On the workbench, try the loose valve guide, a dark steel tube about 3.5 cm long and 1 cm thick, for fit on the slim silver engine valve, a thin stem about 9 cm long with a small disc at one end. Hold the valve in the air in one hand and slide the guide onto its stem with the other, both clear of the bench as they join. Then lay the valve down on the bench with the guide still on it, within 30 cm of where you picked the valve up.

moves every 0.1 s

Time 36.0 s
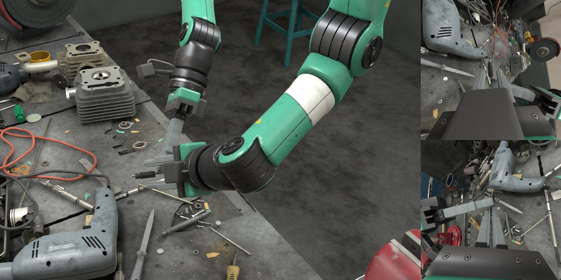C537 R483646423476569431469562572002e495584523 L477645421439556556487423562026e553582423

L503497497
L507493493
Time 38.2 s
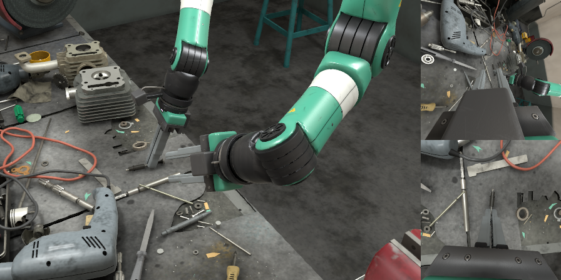C537 R472678468466593486462500593002e498584524 L488633412439556556487423562026e558583424

hold
hold
R500501501500500500518
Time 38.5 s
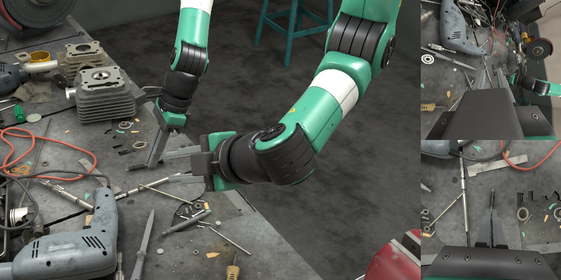C537 R472678468466593486462500593002e498584524 L488633412439556556487423562026e558583424

hold
hold
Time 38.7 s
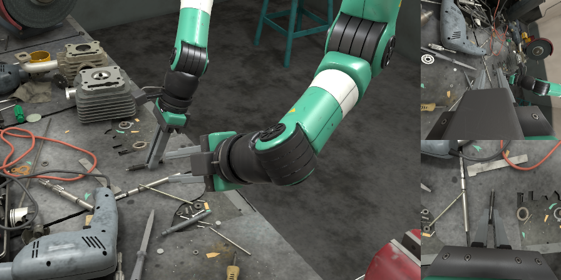C537 R472678468466593486462500593017e498584524 L488633412439556556487423562026e558583424

hold
hold
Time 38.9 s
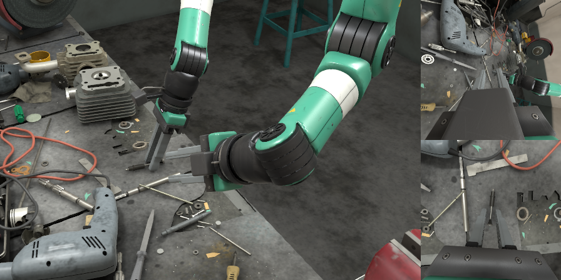C537 R472678468466593486462500593020e498584524 L488633412439556556487423563026e558583424

hold
R500499500
R500498500
R500494500
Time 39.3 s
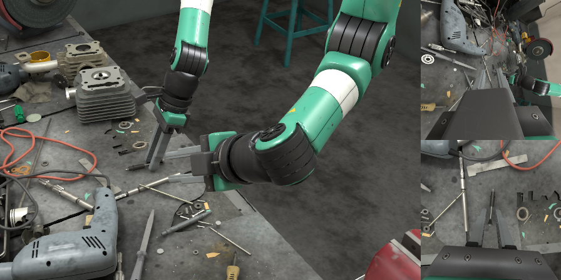C537 R472678468466593486462500593020e498584524 L488633412439556556487423563026e558583424

R500489500
R500480499
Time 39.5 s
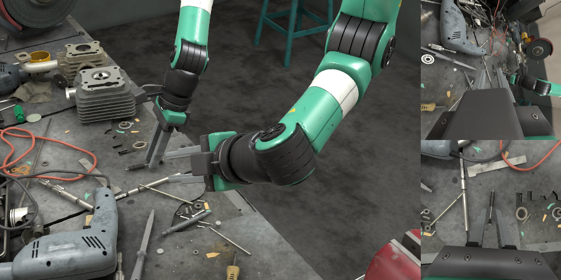C537 R472677468466593486462500593020e498583525 L488633412439556556487423562026e558583424

R499470499
R499463499
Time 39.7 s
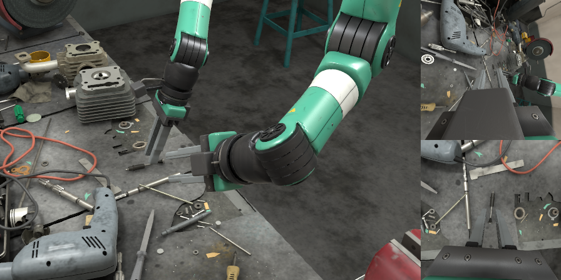C537 R472672468466593486462500593020e498583528 L488633412439556556487423562026e558583424

R500461500
R501468501
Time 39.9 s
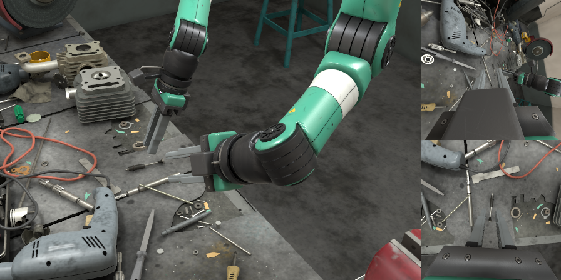C537 R471665468466593486462500593020e498582531 L488633412439556556487423562026e558583424

R501478501
R500489501
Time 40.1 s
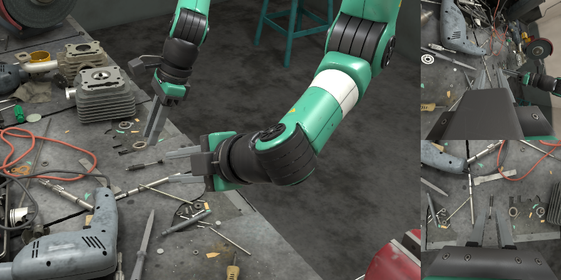C537 R472661468466593486462500593020e498581533 L488633412439556556487423562026e558583424

hold
hold
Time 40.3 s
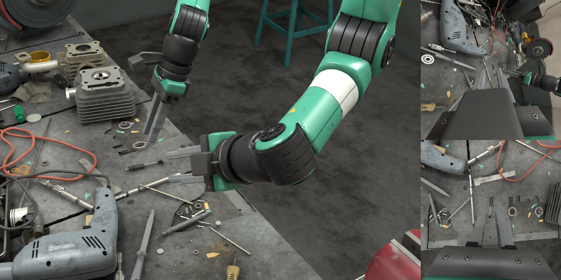C537 R472660468466593486462500593020e498581533 L488633412439556556487423562026e558583424

hold
hold
